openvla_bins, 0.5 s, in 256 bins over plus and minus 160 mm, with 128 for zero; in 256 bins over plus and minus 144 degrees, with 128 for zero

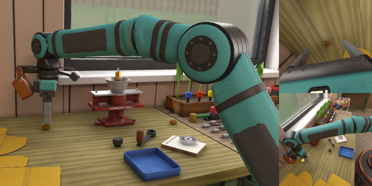R -299 70 1009, -7 97 23, 23 24 -94, 110. Camera 372, 7 -97 -23

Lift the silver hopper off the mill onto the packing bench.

185 59 139 127 147 132 255
